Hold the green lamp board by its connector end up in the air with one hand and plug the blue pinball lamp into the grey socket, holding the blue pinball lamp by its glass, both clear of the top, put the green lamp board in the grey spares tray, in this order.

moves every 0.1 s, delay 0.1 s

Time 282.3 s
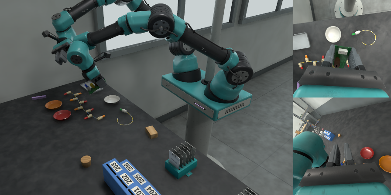C531 R402602505506537407412546513015 L448637512541587529541511410039

R471469489512501501500 L480513536484472500500
R479478493508500501500 L479513538484470500500
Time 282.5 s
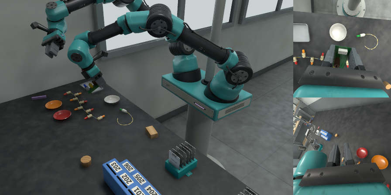C531 R394594502506547412412544518015 L444639519536590526558500418039

R488487495505500501500 L479513538485469501500
R494495497 L479513539486469502500
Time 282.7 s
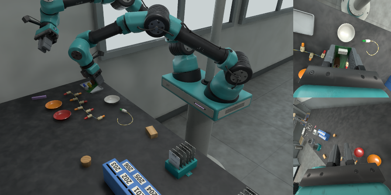C531 R389588501505553415411542521015 L439642528531592522574490434039

L479512538487469502500
L479513538488469502500
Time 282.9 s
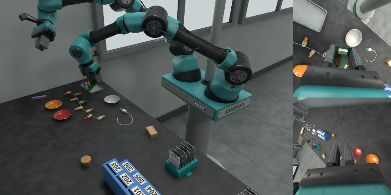C531 R388587500505555416411541522015 L435645536525595518588485455039

L479513537489468503500
L479513538489468504500
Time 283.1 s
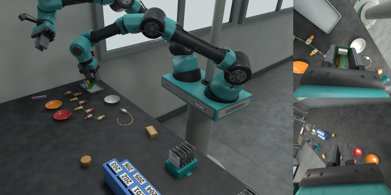C531 R387587500505555416411541522015 L430648544521597514596483478039

L479513538490468505500
L479512538491467506500
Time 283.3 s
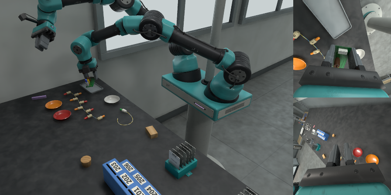C531 R387587500505555416411541522015 L425651553515598510599485504039

L479513538492467506500
L482515534494471506500
